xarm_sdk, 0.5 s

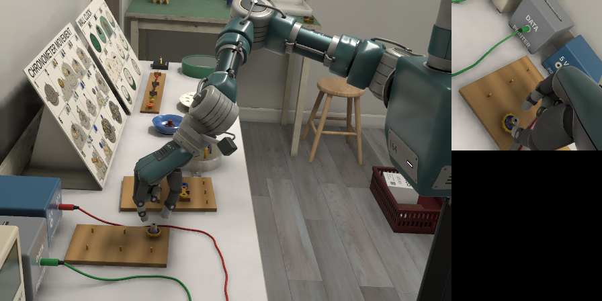R 571 14 59, 6 2 -100, 94 32 6, 12, tips 15 28 124, 15 66 126, 6 44 74, -10 40 66, -21 39 60. Camera 600 920 623, -15 -89 -43, -99 13 8
arm.set_servo_cartesian([571.2, 14.4, 58.6, 176.5, -0.1, 108.9])
arm.set_gripper_position(110)
arm.move_thumb(15.2, 27.6, 124.5)
arm.move_index(15.0, 66.4, 125.8)
arm.move_middle(6.2, 43.5, 73.9)
arm.move_ring(-9.7, 40.0, 66.1)
arm.move_little(-21.2, 39.1, 59.6)

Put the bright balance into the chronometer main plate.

arm.set_servo_cartesian([576.0, 15.2, 41.3, 176.6, -0.1, 108.9])
arm.set_gripper_position(113)
arm.move_thumb(15.4, 27.7, 124.5)
arm.move_index(14.8, 66.3, 125.8)
arm.move_middle(6.1, 43.7, 74.0)
arm.move_ring(-9.8, 40.2, 65.4)
arm.move_little(-20.9, 39.1, 59.6)
